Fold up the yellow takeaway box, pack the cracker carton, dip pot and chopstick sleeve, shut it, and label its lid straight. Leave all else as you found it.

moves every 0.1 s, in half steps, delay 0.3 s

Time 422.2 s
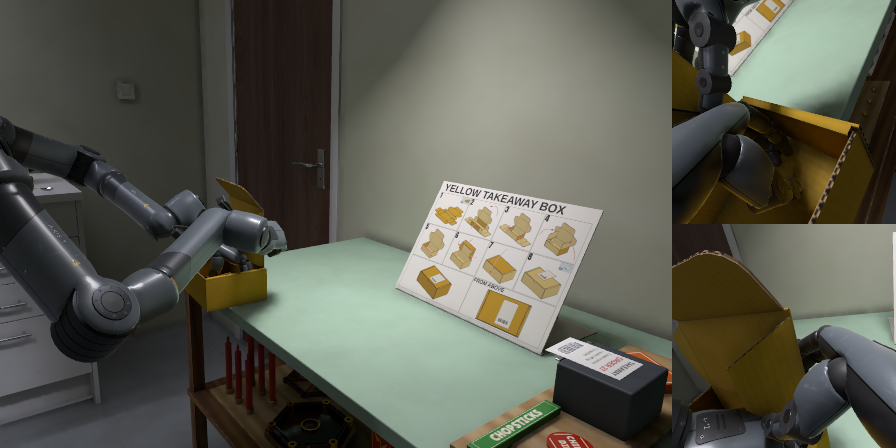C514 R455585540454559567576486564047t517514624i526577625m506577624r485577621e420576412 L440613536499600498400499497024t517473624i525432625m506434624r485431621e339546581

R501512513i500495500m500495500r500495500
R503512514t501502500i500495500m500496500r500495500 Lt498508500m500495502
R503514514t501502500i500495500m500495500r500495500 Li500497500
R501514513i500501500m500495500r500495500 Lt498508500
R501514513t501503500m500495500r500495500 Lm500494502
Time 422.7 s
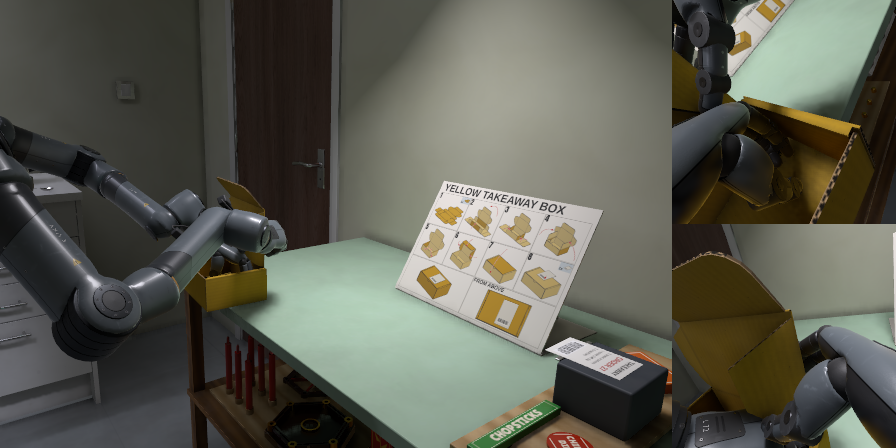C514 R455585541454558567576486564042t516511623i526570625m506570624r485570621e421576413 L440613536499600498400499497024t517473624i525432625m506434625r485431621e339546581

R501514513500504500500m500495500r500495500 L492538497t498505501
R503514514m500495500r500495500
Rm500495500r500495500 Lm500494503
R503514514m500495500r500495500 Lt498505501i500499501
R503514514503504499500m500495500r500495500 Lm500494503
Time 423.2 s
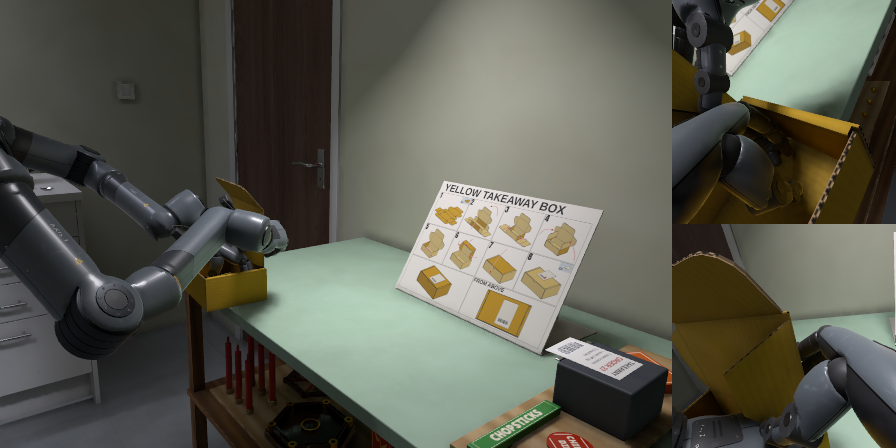C514 R456585541455559567576486564042t516508623i526570625m506562624r486562621e421576414 L440613536499600498400499497027t517476623i526431625m506433624r485431621e339546581

R501514516t501514500i500496499m500499499r500501500
Rm500501499 Lt498504501i500499501m500493503
R501516513t501516500i500496500r500502500 Li500500501
Rt501514500i500498500m500499500
Rt501514500 Lt499504500
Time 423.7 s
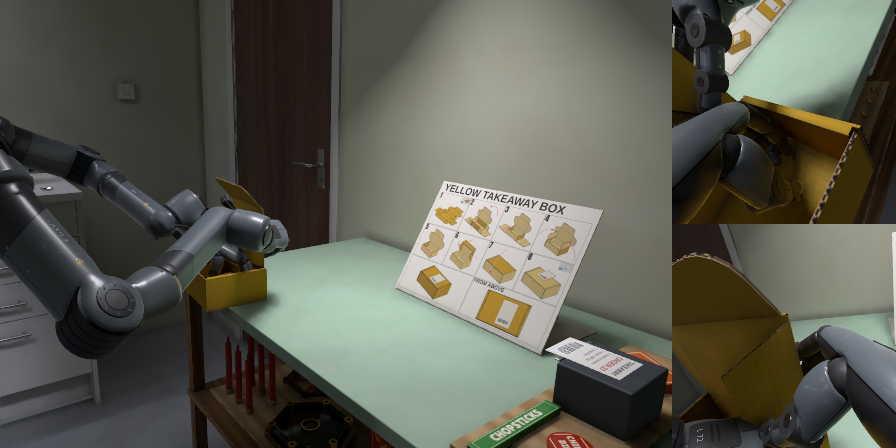C514 R456585542455558568576486563041t516506623i525568624m506558624r486557621e421576415 L440613536499600497400499497027t517476624i526431625m506433624r485431621e339546581

Rt501515500i500499500m500498500r500499500 Lm500492503
hold
Ri500499500r500499500 Lt499503500
Rt501516499m500498499r500499500 L493538495508502510500t499502500i500501500m500491504
Ri500499499r500499500 Lt500501500
Ri500498499m500497499r500499500
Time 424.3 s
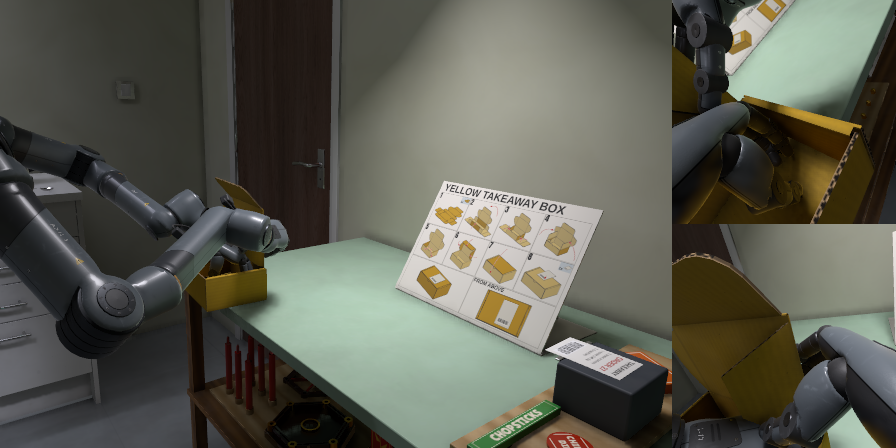C514 R456585542455558567576486563037t516507623i525564624m506557624r487557621e421576415 L440613536499600496400499496029t516478624i525431625m506433624r485431621e339546581

R508510510499502502500t501517499 Lt500499500
R514502507497502505500t502518499i500498500 Lm500490504
R518496505497502505500t502518499i500498500m500496499r500499500 Lt500498500
R516492501499502504500t501511499i500496500m500493498r500498500
R512494496t500509499i500495499m500492498r500497500 Lt501497500m500489504
R509500497t500509499i500494499m500492497r500496500 L492538497t501497500i500502500
R507502500t501509499i500495499m500491497r500496500 Lt501497500
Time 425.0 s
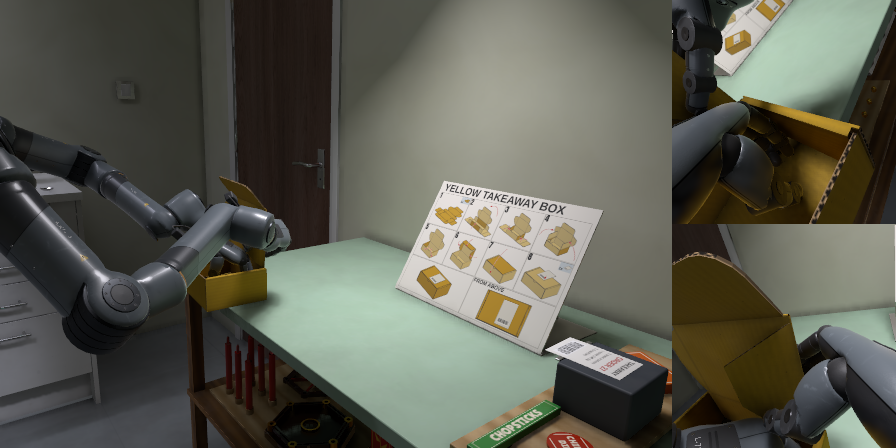C514 R458584543453559566576490564021t517521623i525561623m506555624r487556621e423575416 L440613536499600499400499497028t516477624i526431625m506433624r485431621e340546580

Rt501510498i500495499m500491496 Lt501497500m500489504
R503504502t501511498i500496499m500491496
R499504504i500496499 Li500503500m500488504
Rt501512497i500494499m500490496r500497500 Lt501497499
R502502504t501512497i499493499m500490496
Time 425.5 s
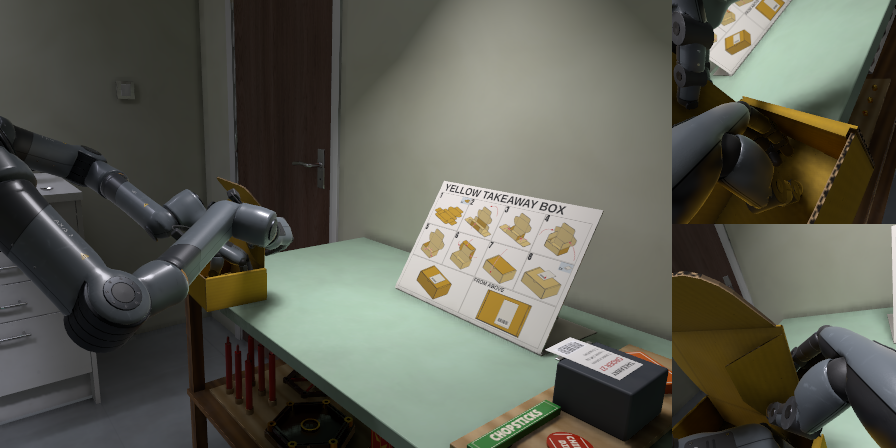C514 R458583542453558566577490563008t517528623i524554622m506550624r487551621e423575416 L440613536498600499400498497027t516476624i526431625m506433625r485431621e340546580

Rt501514496i499493498m500489496r500497500 Lt501497499
Rt502517495i499493497m500490495 L492538497t500501500
R502504504t502519494i499493497 L491538499m500487503
Rt502521494i499492497
Rt502522493m500490494 Li500503500
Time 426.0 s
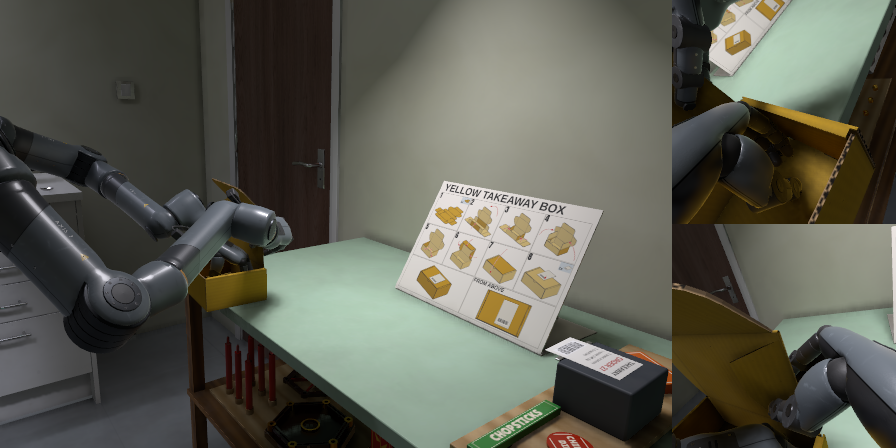C514 R458583543453558566577490563002t516529623i524549622m506546624r487548621e423575416 L441613536499600500400499497023t517472623i525432625m506433625r485431621e340546580

hold
Rt502520494i499491496
Rt501510498i500496499m500496498
R502504504499498502500t500499500i500501500m500501500
Rr500501500 Lm500489504
R502504504499498502500t500499500i500502500m500502500r500502500
R502502501t500499500i500503500m500502500r500503500
Rt500497500i500504500m500504500r500505500 Lm500490504
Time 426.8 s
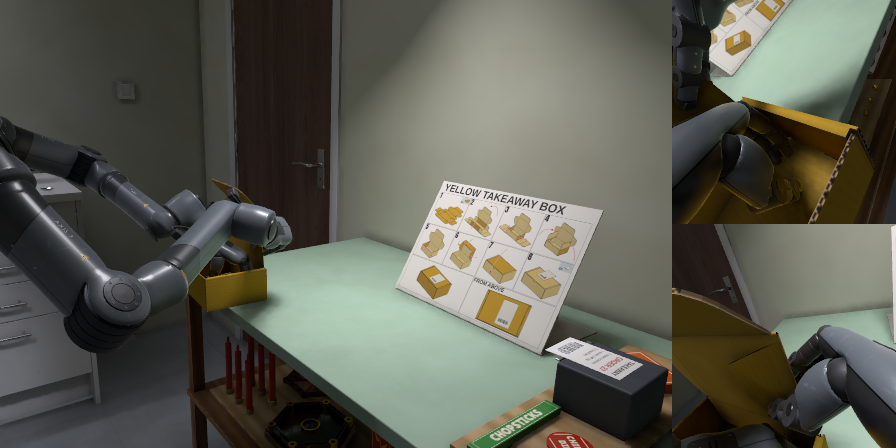C514 R458583542452558566576490564004t516528623i524550623m506548624r487547621e423574416 L441613536499600499400499497026t517474623i525432625m506431624r485431621e340546580

R504502501499500502500t501493500i501514501m500515500r499516501
R506502499t502489500i502518501m500520500r498519501
R506502492t502490499m500512499r499514500
R504502483t502494499i501507501m500509500r499508499
R513496475
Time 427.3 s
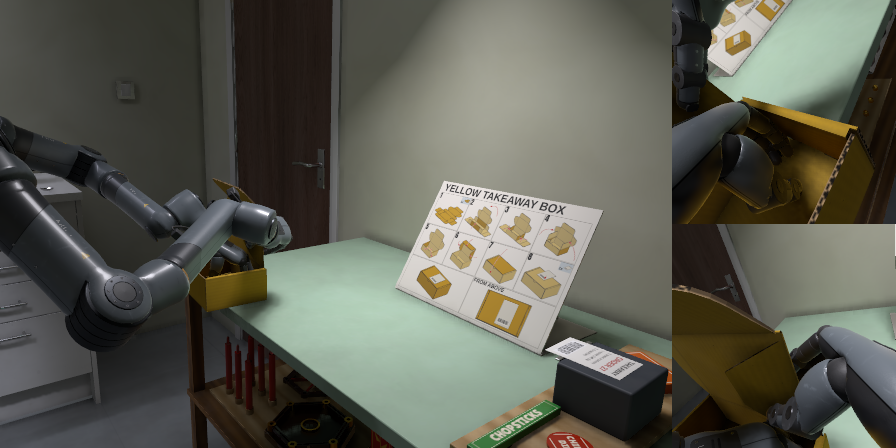C514 R458583542451558565576491564022t515521624i525560624m506559624r486559622e423574416 L441613536499600500400499497026t517474623i525432625m506431625r485431621e340546580

R523488463t500504501m500503501
R533486445t499506501r500501500 L482530509501500513500m500491503e501492503
R537490426t499507501 L469516524501496516500e491480513
R520496419497498501500t500506500 L461496539501494516500i500503499m500494503
R495502423494498501500 L458474546498492513500i500499499m500499502
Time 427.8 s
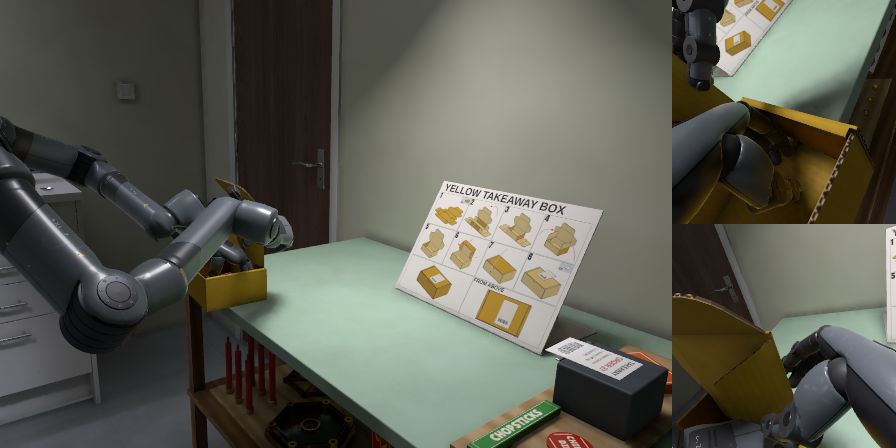C514 R460580535451558565576491564040t517515623i526571625m506571625r485571621e423571408 L440613536499600500400499497026t517474623i525431625m506430625r485431621e340545581

R464502446480500501500 L459444542493492510500i500498500m500503501
R442500468460502502500 L459416538489492505500m500507498
R429498483438504501500 L455418547485490504500m500508497
R426498490422506500500 L450434562481488504500i500499500e427444525
R429500497413506496500 L448448576474488502500e413446520
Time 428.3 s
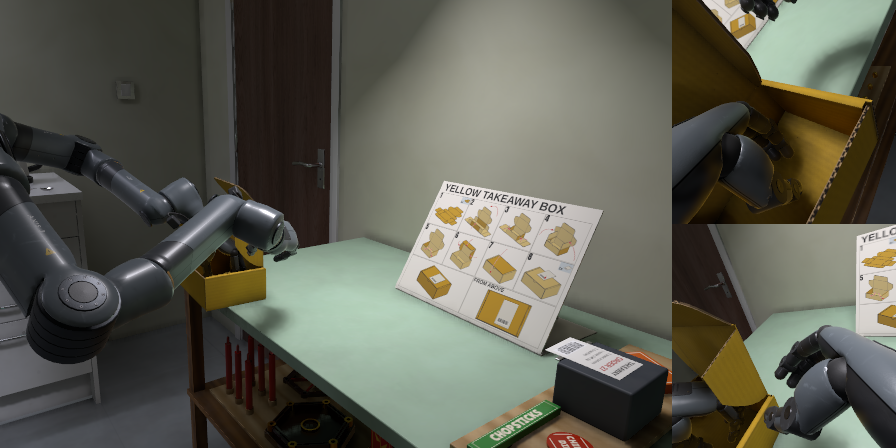C514 R459580516451565559576498565033t517522623i526571625m506571625r485571621e421564393 L431605545491600497401490492029t517474623i525433624m506425628r485431621e330536588

R430502503412506493500 L446454585471486497500e406450513
R433500505426506488500 L445460591465484491500
R439500507442502482500 L445462593460482484500
R445502508464490475500 L449470591456482479500
R451504515484474470500 L453480592453482477500
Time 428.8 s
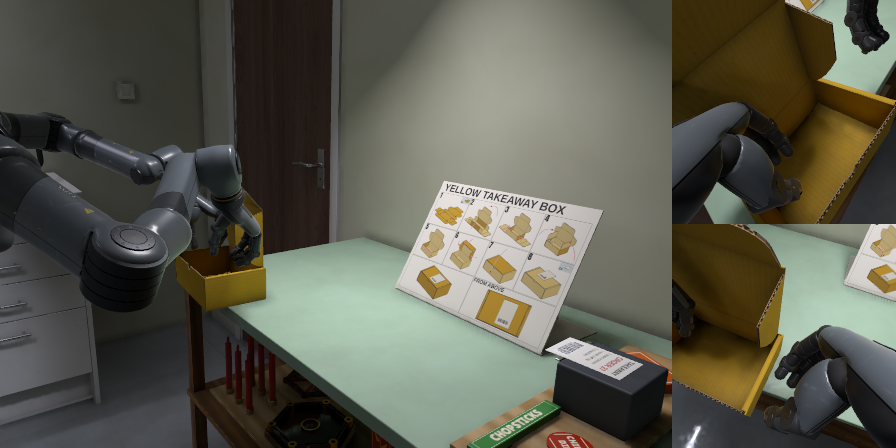C514 R440581513455589505580538546033t517522623i526571625m506571625r485571621e438552413 L417588563494596474402489482026t517474623i525432624m506432625r485431621e306522592

R451506522498454467500 L467492597447480478500
R449508528505434465500e508484520 L484500603442478479500e483558496
R453512533507426466500 L511504593450484478500e516578501
R455514537507426468500 L537506577468490480500
R460514540510442478500 L569504562487496484500
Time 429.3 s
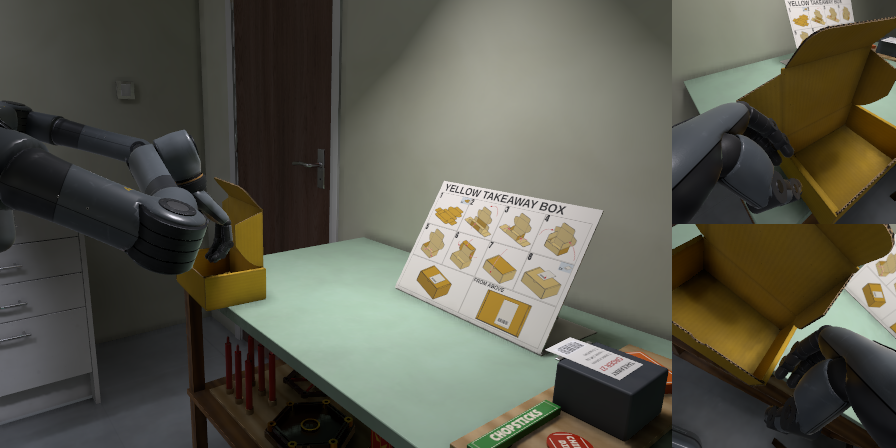C514 R427582516484596479578526557033t517522623i526571625m506571625r485571621e442548426 L406582587519575437405497468026t517474623i525432624m506432625r485431621e290524590

R469516544511464488500 L590508553502498487500
R494522564512486501500 L598512541506500492500
R522530591513504514500 L596516530505500496500
R542538604514514522500 L567512515
R549542605512516525500e484518555 L529506503
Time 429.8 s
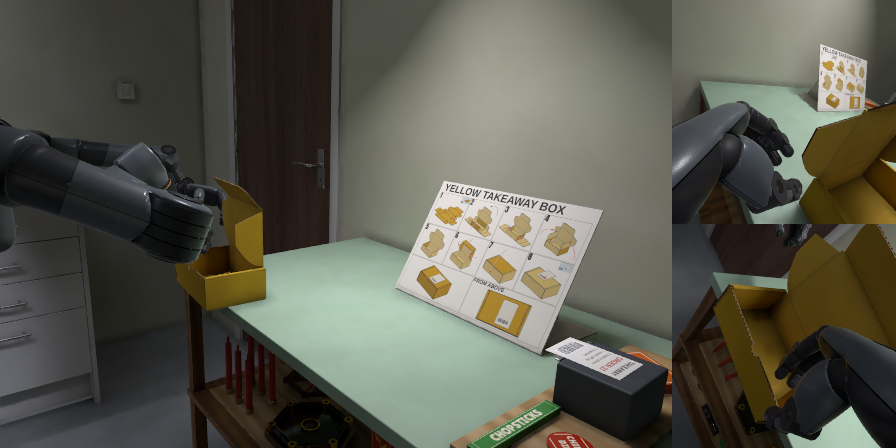C514 R418585527515598486543506590033t517522623i526571625m506571625r485571621e442549433 L422583605534558426407506463026t517474623i525432624m506432625r485431621e310540590

R536550581507510517500e484516547 L506500499502498501500
R516558555e483520535
R503568534503500502500e481526521
R501572520e482528509
R500564510e484526501 L500500500
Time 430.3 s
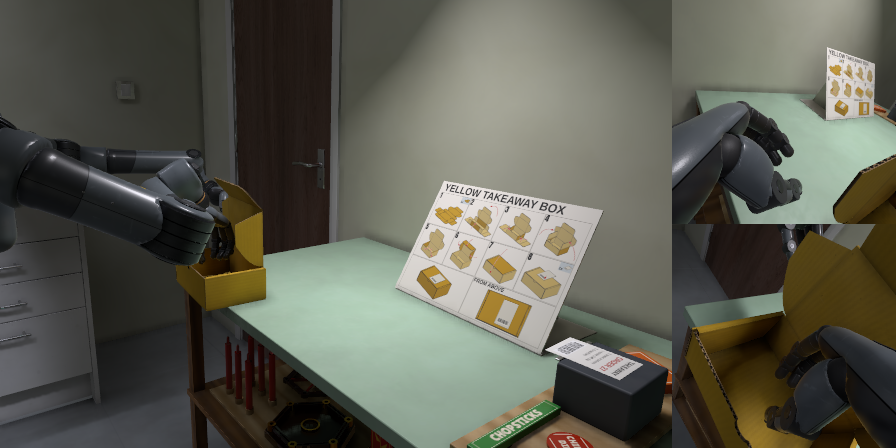C514 R426597552498600493550507586032t517522623i526571625m506571625r485571621e437554446 L433586608534558426407507463026t517474623i525432624m506432625r485431621e321542588

R499552502e488522496
R498536499e492514497
R499530497500500500500
R499530494m500501500
R499530494i500503501
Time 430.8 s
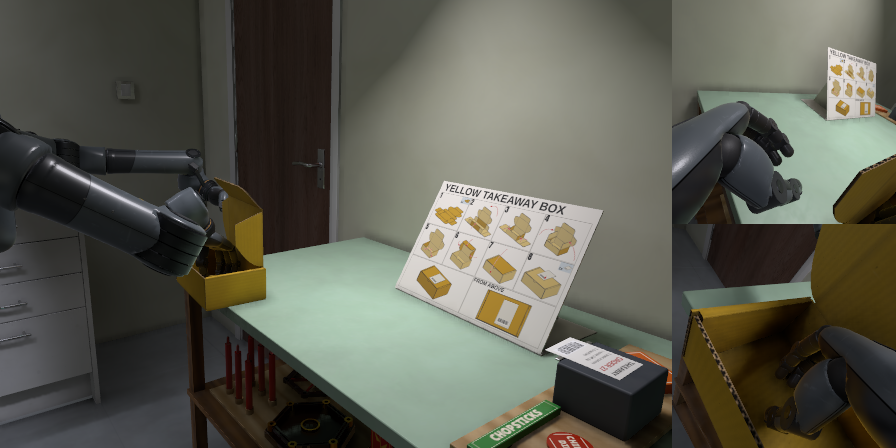C514 R426612557498600496550505587031t517522623i526569624m506570625r485571621e434559448 L433585608534559427408507462026t517474623i525432624m506432625r485431621e320542588

Ri500504501
Rm500502501
Ri500506502m500503501
hold
Ri501507502m500503501
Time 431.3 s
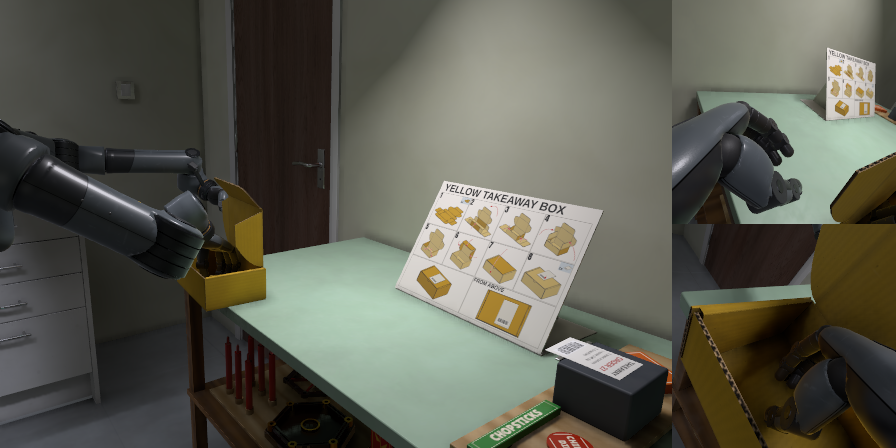C514 R427612557499600498550503587030t517522623i525568624m506570624r485571621e434560448 L432585608534559427408507462026t517474623i525432624m506432625r485431621e321542588

Rm500503501 L505504506
Ri501508502m500503501
L504504505
Ri501509502m500504501
hold
Ri501509503m500504502 L504504501t500503500i500497500m500497500r500498499
R498532496i501510503m500503502 L522500479497498505500t500509500i501492500m500492500r499492500e503488502
R498536496 L536498455493494507500t500509500i501492500m500492500r499492500e499482504
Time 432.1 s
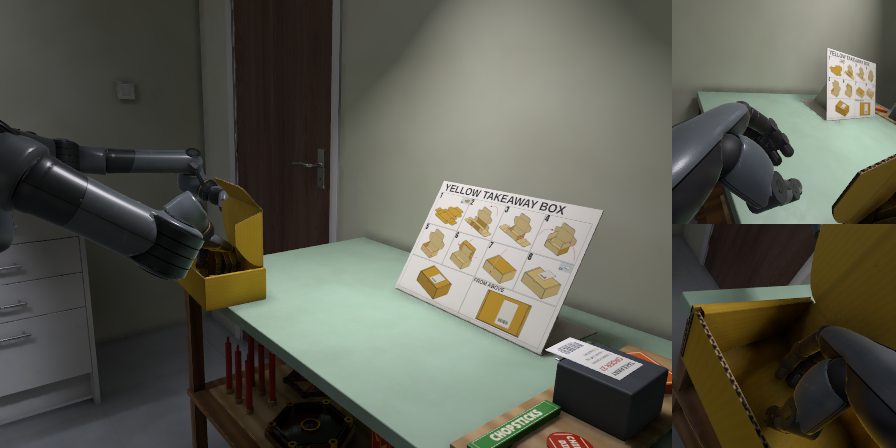C514 R427612557499600498550502587031t517522623i526569624m506571624r485571621e434560447 L433585608534559427408507462026t517474623i525432624m506431625r485431621e321542588

Ri501511502 L514498451494494505500
Ri501512502 L477504462
Ri501512502 L458506476499500502500
Ri501513502 L459508479
L467506474
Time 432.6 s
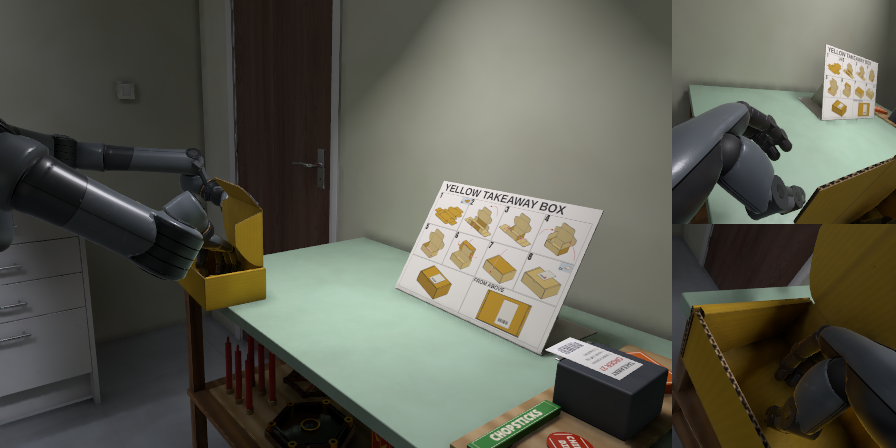C514 R427612557499600499550502587031t517522623i525568625m506571625r485571621e434560447 L433584597535558426409503459043t517483623i526423625m506423625r485423621e316539589

Ri501514501 L473506469
L481506465
Ri501515501m500502501 L490506462t501504501
R499536494492500504500i501515502 L498504472t501506501
Ri501516502 Lt502508501
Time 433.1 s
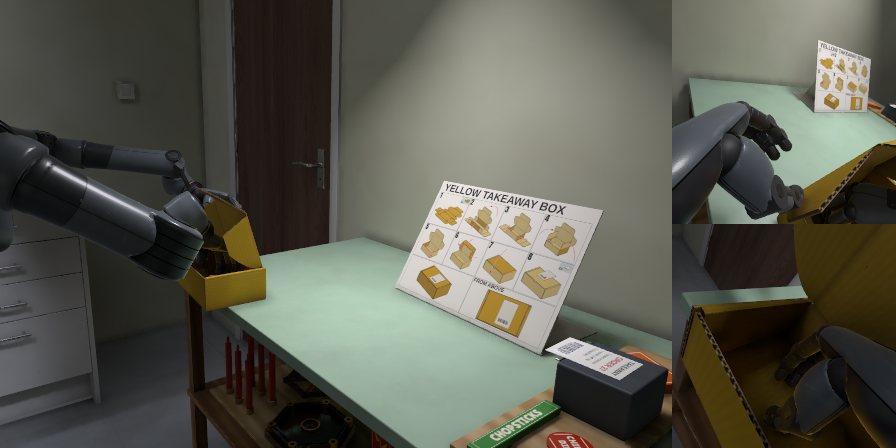C514 R427612557499600498550502587031t517522623i525568624m506571624r485571621e434560447 L425585590535558426409503459040t516479623i526423625m506423625r485423621e304536590

Ri502517502 L503504495t503510501
Lt503511502
Rt499500500 L503504495t504512502
Ri502518502 L509504484t504512501
L513504470496500502500t504512501
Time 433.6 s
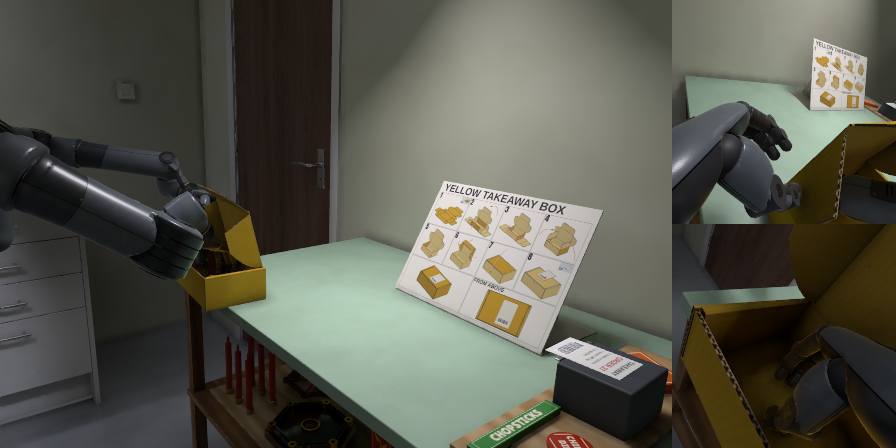C514 R427612557499600498549502587031t517522623i526569624m506571624r485571621e434560447 L424584587535558426409503459039t515479623i526423624m506423625r485423621e303535590

Ri502519502 L522502464e517484504
R499536497 L530500467e519486504
L541498475t501500500
Ri502519502 L547500481t500498499
Rm500500502 L535500492t500496499
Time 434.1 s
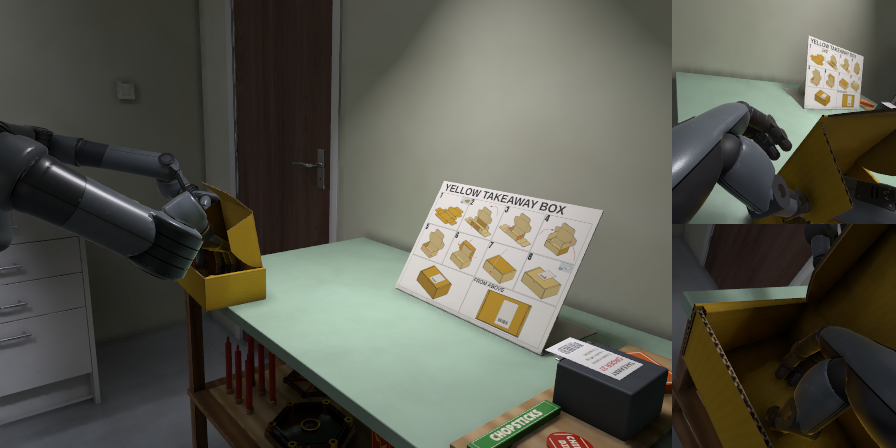C514 R426612556499600499549502587032t516522623i526570624m506572624r485571621e434560447 L428584579534557425409502459051t518491625i526423624m506423625r485423621e305533591

Lt500495499
Ri502520502 Lt500494500
Lt500495500
Rm500499501 Lt499499500i500502500m500503500r500503500
L507506507i500505500m500505500r500505500
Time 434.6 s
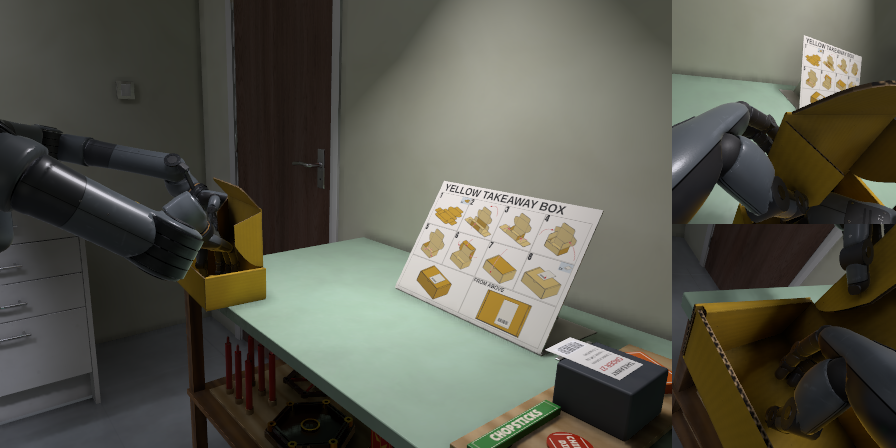C514 R426612556499600499549501587033t516522623i526571625m506572625r485571621e434560447 L434583576534557425409502460047t518487624i526423624m506423625r485423621e310534591

Ri502519501 L508506510t499501500m500505500r500505500
L508506510i500504500m500505500r500505500
Rm500498500 L508506510i500504500m500505500r500506500
L508506510i500504500m500505500r501506500
L508506510500500500500i500504500m500506500r501506500
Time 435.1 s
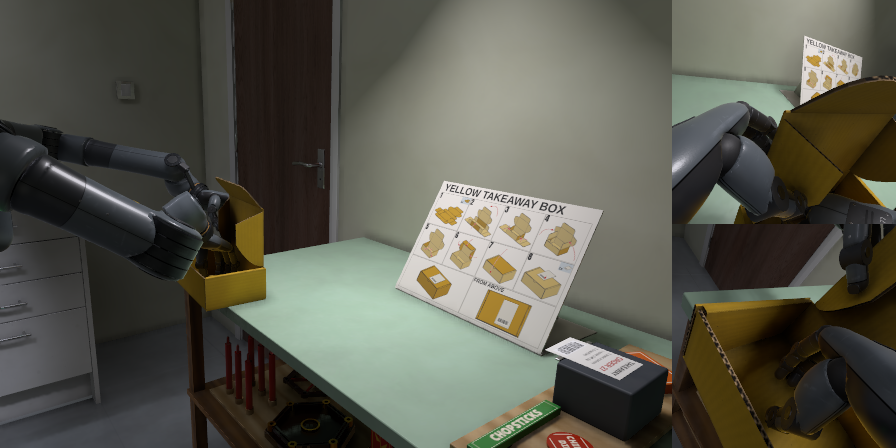C514 R426612556499600499549501587033t516522623i526571625m506572625r485571621e434560447 L434583577534557425409502459043t517489624i526429624m506430625r485429621e310534591

Ri502520500m500498500 L508506510i500504500m500505500r501506500
L508504510t500498500i500504500m500506500r501506500
L508504510500498500500i500504500m500506500r501506500
Rm500498500 L508504510i500504500m500506500r501506500
Ri502517501m500498500 Li500504500m500506500r501506500
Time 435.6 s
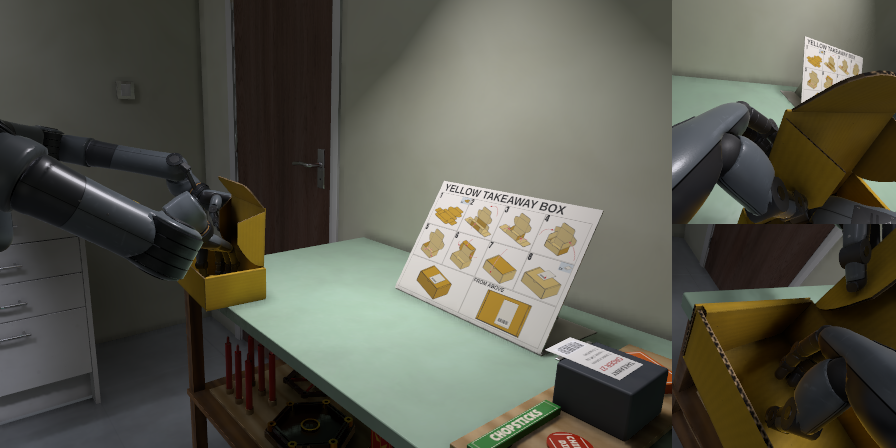C514 R426612556499600499549501587033t516522623i526572624m506572625r485571621e434560447 L435583578534557426409502460037t517489624i525434625m506437625r486438621e311534591

Ri501515501 L508506510501500498500i500505500m500506500r501506500
L508506510i500505500m500501499
Ri501513501 L508506510i500505500m500500499r500503499
Rt501503500i500505501 Li500505500
Rt501507499i500499500 Li499505500
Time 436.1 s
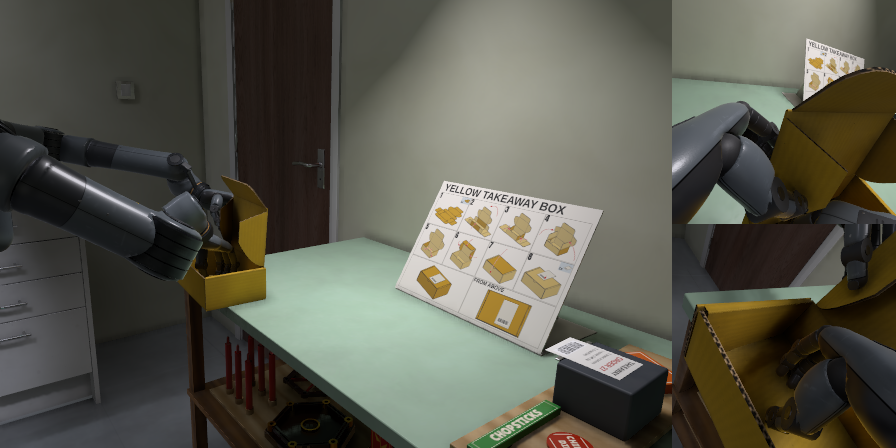C514 R426612557499600499549501587033t516522623i526575624m506570624r485571621e434560447 L435583579535558426409503459030t517490624i525441625m506445625r487447622e311535591

Ri500497500 Lt500488500i500502499m500501500r500501500
Lt501485499i500503498m500502499
Rt501504499m500501500 Lt501485499i500504498m500503499r500502500
Rt500501500 Li499506499m500504500r500503500
Rt500499501i500500501m500503501 Lt500491499i499508498m500503500
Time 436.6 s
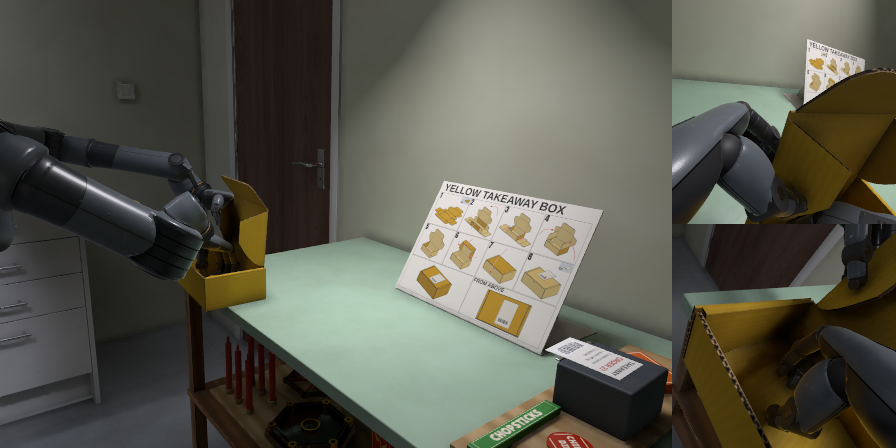C514 R426612557499600499549502587028t517526623i526573624m506568624r485571621e434560447 L436583579535558426409503459023t516484624i524445625m506445624r487449621e311535591

R500534490t500498501 L503502502t500491499i499509498m500504500r500502500
Ri500501501 Lt501489498i499510497m500504499
Rt500497501 Lt501488498i499510497m500504499
L502504504t501487498i499509497m500504499
Rt500496501 Li499509497
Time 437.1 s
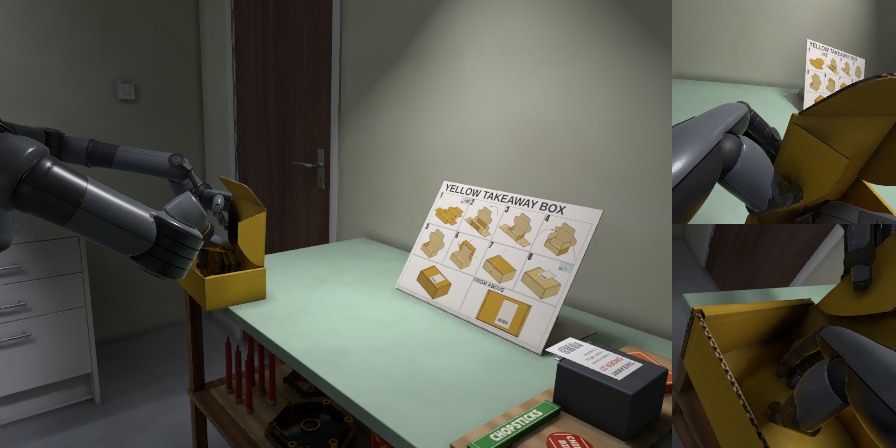C514 R426612557498600499549502587026t517528623i526572624m506568624r485571621e434560447 L436583579535558426409503459010t516477623i524450624m506451624r487452621e311535591

Lt501489497i499509496m500504499
Lt501488497i499509496m500504499
Lt500494499i500504498m500501499
Ri500499501 Lt500500501i500499500m500499500
Ri500498501r500499500 Lt500501500i500498500m500498500r500499500
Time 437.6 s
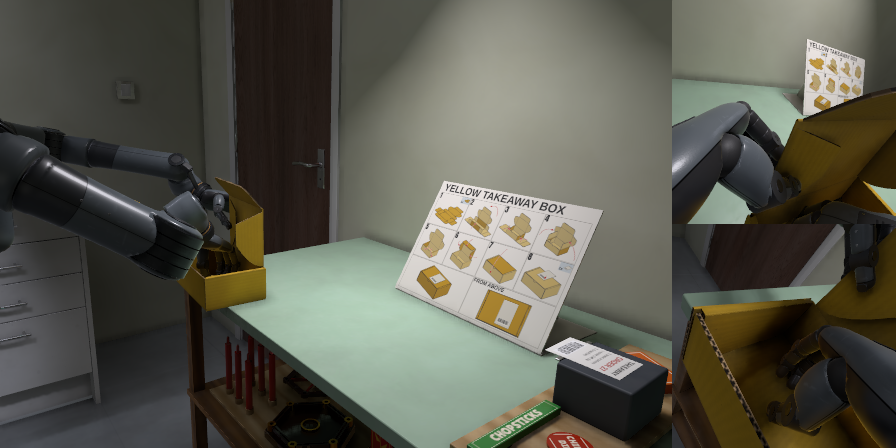C514 R426612557498600499549502587026t517528623i526573624m506569624r485571621e434560447 L436583579535558426409503459002t517472623i523453624m506455624r487452621e311535591

Ri500497501 L501502503t500501499i500498500m500497500r500498500
Rt500495501 Lt500501499i500498500m500497500r500497500
R500536490t500494501i500497501 L501502503t500502500i500497500m500496500r500496500
L497500505t500506500i501487501m500490500r499491500
R500536490t499494500m500502501 L491500506t500512500i502477500m500478502r498480501
Rt499494500i500497501 L484498516t501515500i502483500m500483501r498477501
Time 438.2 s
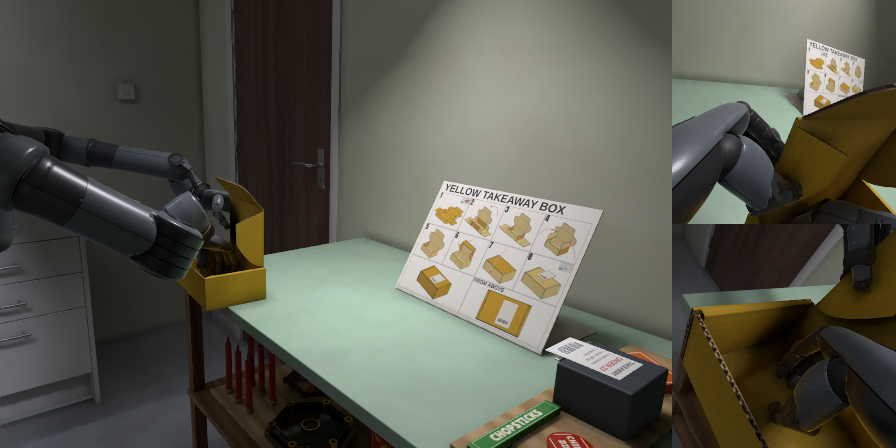C514 R426612557498600499549502587027t517527623i526571624m506569624r485570621e434560447 L435583579535558426409503459010t517477623i524449624m506450624r487450621e311534591

L478494531t501513499i501488500m500488500r499484500
Rt500499500 L470484550t500505499m500493499
Rt500503500 L460478562t500497500m500495500e468490500
R498524489488502504500 L444472563t500493501e457480499
R495504489485502504500m500502500 L429468560t500493501e448474498
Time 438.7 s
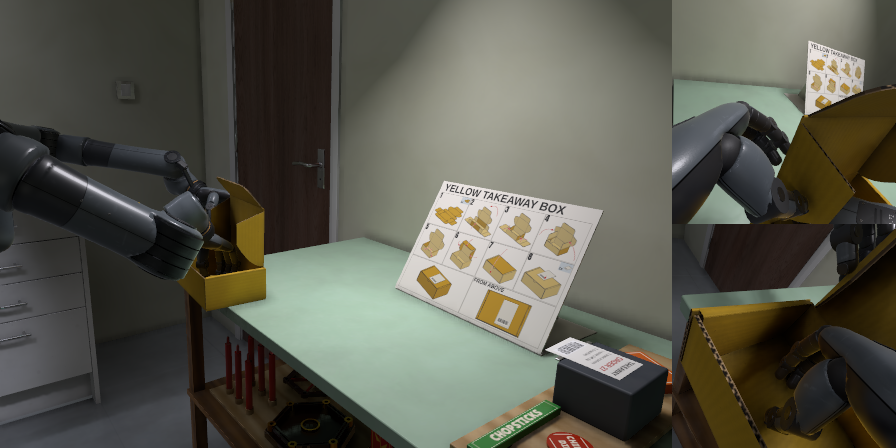C514 R427612557499600500549501587033t516520624i526570625m506570625r485570621e434560447 L430581584535558426409503459049t517493623i526427625m506429624r485426621e306534591

R492480490485502504500m500501500 L422460546504502501500t500494500
R489456488489504502500i500495499m500499500 L428452523513502502500t500495500
R492434477496512499500i500499499 L432442504527502504500t500495500
R494430459500524500500i500501500 L434434493540504508500
R496442446503530499500i500502500 L436428487556504510500
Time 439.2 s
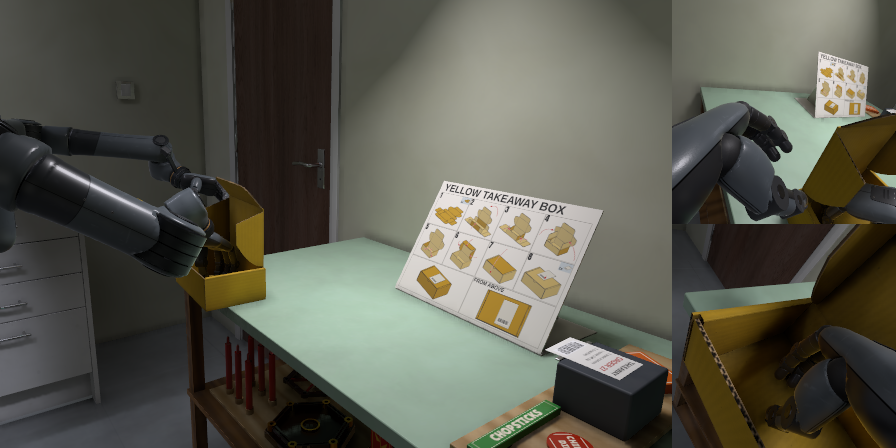C514 R425607556496600492551508586030t516523624i525568625m506571625r485570621e435558449 L411570599535561429409505459043t517485624i526425625m506425624r485425621e291525590

R493460439504532498500e508496467 L439422480571504513500
R490474430505536493500 L439418472585504515500
R484484421510538490500 L439412465593504516500
R486492437508528491500 L454434468571504513500
R493498468 L481470482534504507500
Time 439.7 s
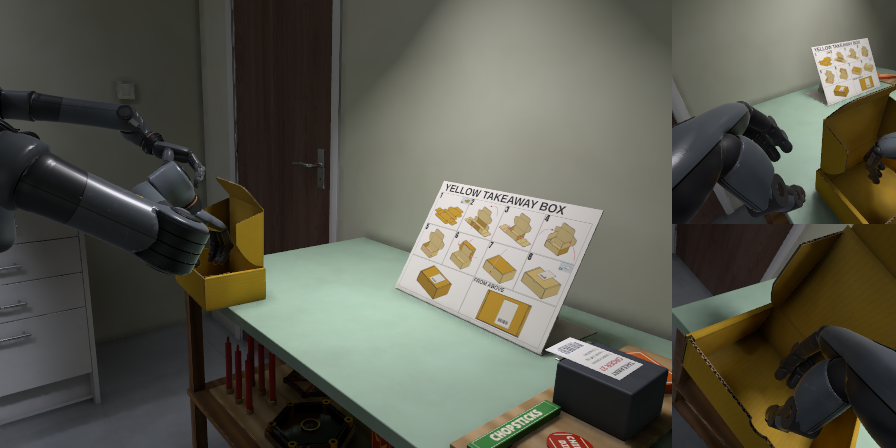C514 R423594544497600496569505572030t516523624i526569625m506570625r485570621e437557440 L395553598527590466407515466040t517481624i526425625m506425624r485425621e273499578

hold
hold
hold
hold
L499496494
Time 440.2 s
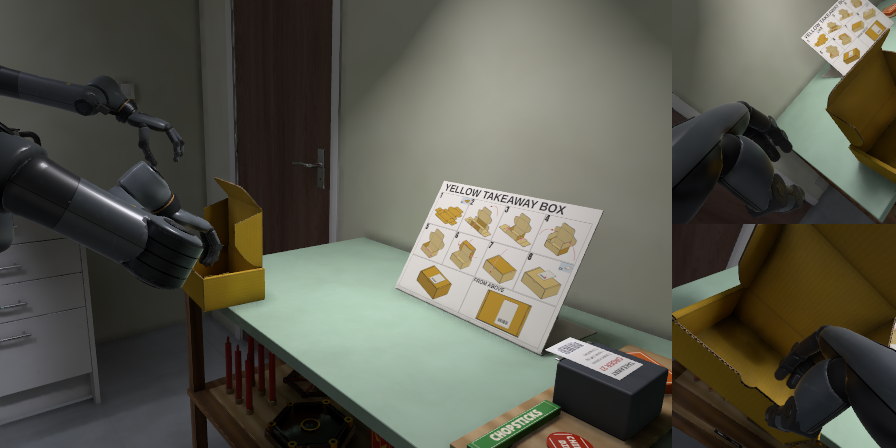C514 R421593533501600500580499560030t516524624i526569625m506570625r485570621e436559435 L388542594520598505405521476040t517481624i526425625m506425624r485425621e267491570

R498498496 L498498496
R497498498 L498498496
R497498498
L498498496
hold
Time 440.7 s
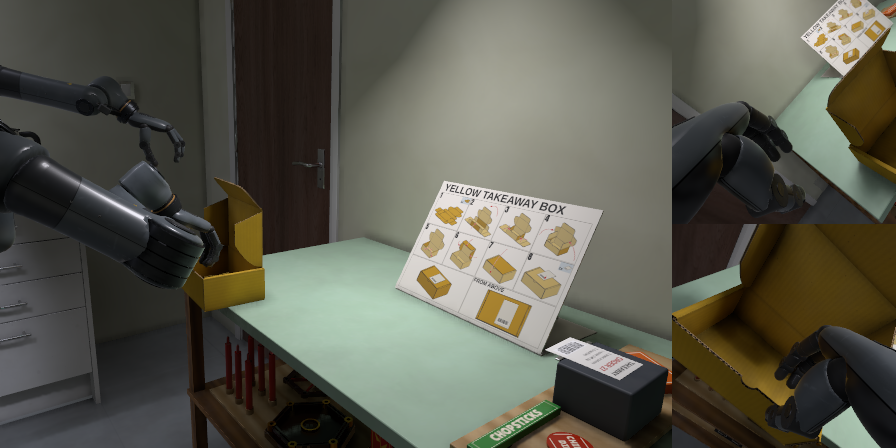C514 R421592533501600500580499560030t516523624i526570625m506570625r485570621e437559435 L387542594520598505405520476040t517481624i526425625m506425624r485425621e266491569

L500500500
Rt500501500i500499500m500498500
R499512497501500498500t500505500i499494500m500494500r500495500
R500532493506500495500
R501544491506500495500t500505500i499494500m500494500r500495500
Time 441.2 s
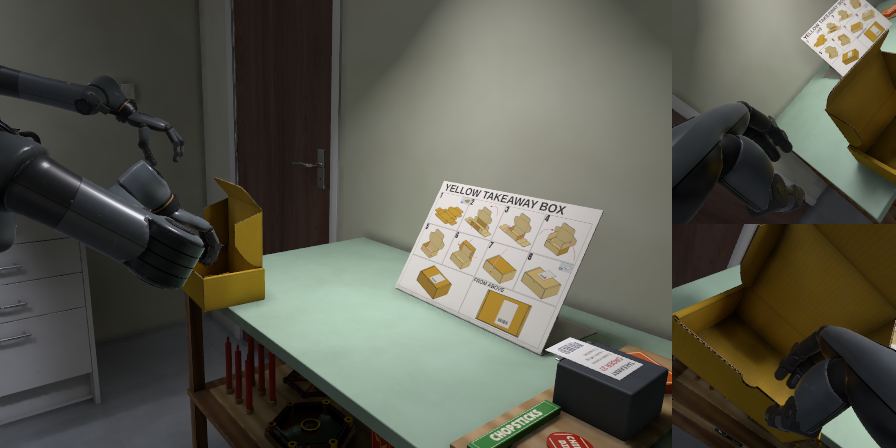C514 R421592533501600500580499560030t516524624i526569625m506570625r485570621e436559435 L387542593520598505405520476040t517481624i526425625m506425624r485425621e266491569

R500546493t500504500i499494500m500494500r500495500
R499534497t500504500i499494500m500494500r500495500
R499516502t500505500i499494500m500494500r500495500
Rt500505500i499494499m500494499r500495500
Rt500505500i499493499m500494499r500495500
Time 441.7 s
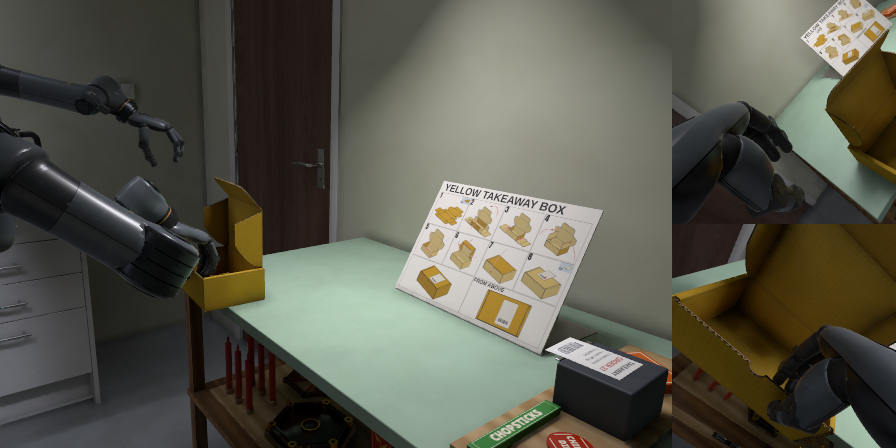C514 R421601531504600503580495560014t517530624i525561625m506561625r486563621e435562431 L387542593520598505405520476040t517481624i526425625m506425624r485425621e266491569

Rt500505500m500495500r500495500
Rt500505500i500501500m500497500r500495500
Rt501507498i500497499m500499499r501492500
Rt502516493i499491496m500497497
Rt503524489i499484493m500494496
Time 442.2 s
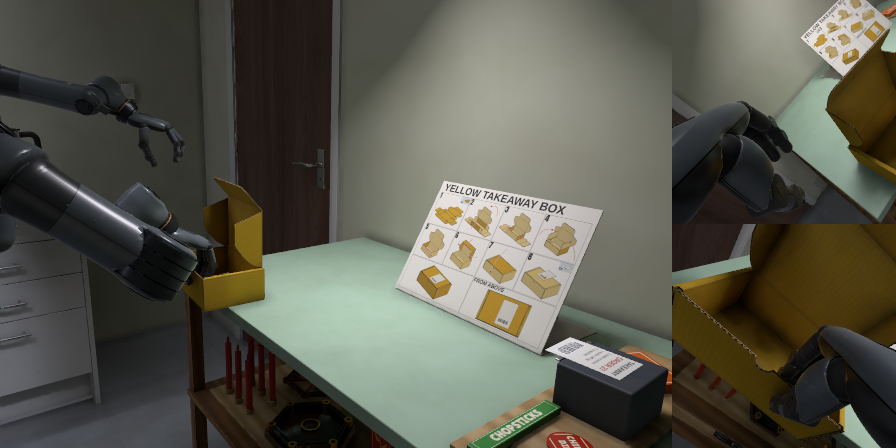C514 R421602532504600503580495560000t517536624i524554625m506552625r487554621e434563431 L387542593520598505405520476040t517481624i526425625m506425624r485425621e266491569

Rt503525488m500493496r500495498
Rt503525489i499484493r500494497
Rm500493497
hold
R503500502r500495498
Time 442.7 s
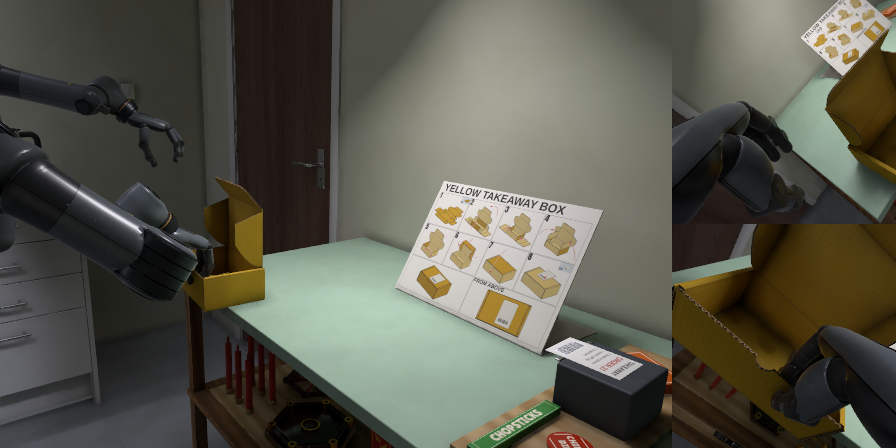C514 R421602532504600503580495560000t517539623i524553624m506552624r487550622e434563431 L387542593520598505405520476040t517481624i526425625m506425624r485425621e266491569

hold
R501500503
hold
hold
R521492488500498500500e511484481
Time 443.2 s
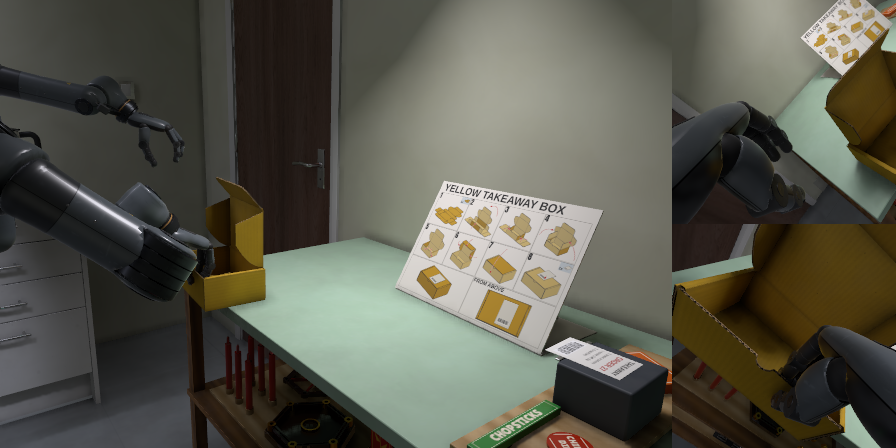C514 R421602532504600503580495560000t517538623i524553624m506551624r487549621e434563432 L387542593520598505405520476040t517481624i526425625m506425624r485425621e266491569

R543484476500496500500e517472461
R563486468e515468447
R577494466500498500500
R591498463500498500500
R601500460
